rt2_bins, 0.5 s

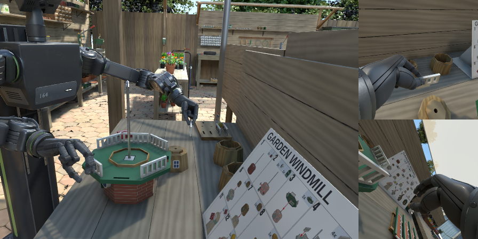R 538 -325 168, 72 -22 -66, 70 22 68, 23, tips 13 22 104, 20 57 106, 6 57 106, -8 34 56, -18 33 50. L 630 133 167, 29 -58 -77, -90 -44 -1, 0, tips 12 -33 104, 13 -46 106, 6 -38 53, -8 -35 47, -18 -35 43. Base. Camera 914 -704 462, -35 88 -31, 93 38 4

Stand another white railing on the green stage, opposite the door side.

0 128 128 128 128 128 128 182 128 128 128 128 128 128 128 128 128 128 128 128 128 128 128 128 33 145 128 128 127 254 128 128 128 128 128 128 128 128 128 128 128 128 128 128 128 128 128 128
